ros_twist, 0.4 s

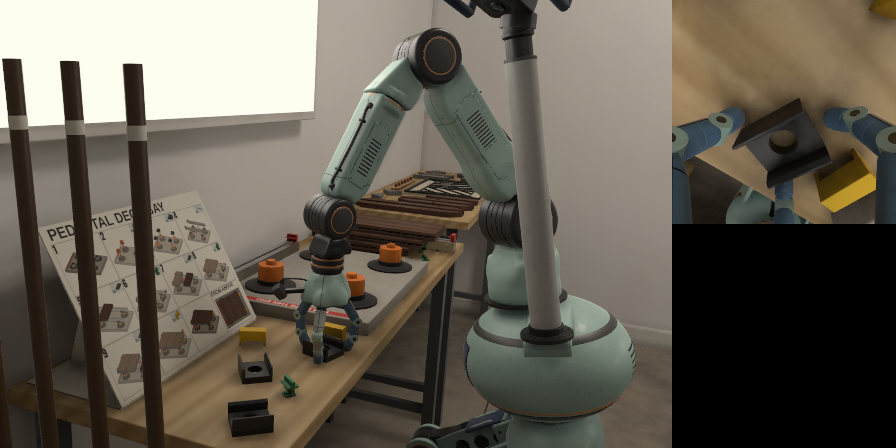R 271 277 16, 0 0 -100, 17 -99 0, 76, tips 0 -46 146, 39 23 146, -40 23 146. Base. Camera -111 1304 499, 33 -92 -22, -94 -35 5

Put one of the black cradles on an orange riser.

twist: {linear: {x: 0.000, y: 0.000, z: 0.000}, angular: {x: 0.00, y: 0.00, z: 0.00}}
gripper: {position: 0.064}
thumb: {thumb_x: 0.000, thumb_y: 0.018, thumb_z: 0.000}
index: {index_x: -0.013, index_y: -0.009, index_z: 0.000}
middle: {middle_x: 0.014, middle_y: -0.007, middle_z: 0.000}
cmd_vel: {linear: {x: 0.000, y: 0.000}, angular: {z: 0.000}}
